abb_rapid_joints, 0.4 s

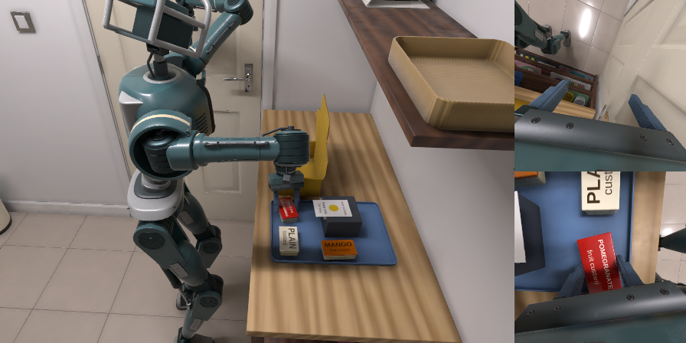R joints 98 13 -126 102 -93 74 -8, 396 -105 891, 3 -33 -94, -99 -11 0, 57. L joints 128 24 66 106 55 87 44, 58 589 1190, 0 0 -100, 0 100 0, 110. Torso joints 453. Base. Camera 204 -982 1750, 8 78 -62, 100 -9 2
T_ROB_R: MoveAbsJ [97.6,12.7,-125.7,102.2,-92.5,74.5,-8.3], vmax, fine, tool0;
T_ROB_R: g_MoveTo 56.6;
T_ROB_L: MoveAbsJ [127.6,23.8,65.6,106.2,55.5,86.7,43.6], vmax, fine, tool0;
T_ROB_L: g_MoveTo 110.0;
Set_torso [453.5];
Set_base [0.0,0.0,0.0];

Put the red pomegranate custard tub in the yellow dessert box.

T_ROB_R: MoveAbsJ [99.1,13.4,-124.8,103.4,-91.5,75.4,-8.9], vmax, fine, tool0;
T_ROB_R: g_MoveTo 53.0;
Set_base [-0.2,-0.2,0.0];
